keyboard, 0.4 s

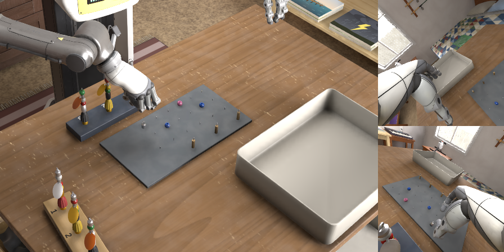R -74 1111 1233, 10 98 16, 86 -1 -51, 12, tips 16 30 122, 18 71 124, 7 47 80, -11 44 71. L 215 880 1364, 0 100 0, -56 0 83, 104, tips 9 10 133, 25 -112 135, 6 -113 135, -11 -113 131. Camera 1203, 3 69 72, 100 -5 0

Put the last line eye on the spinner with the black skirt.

R> d3 f43 s1 i1 q2 l1
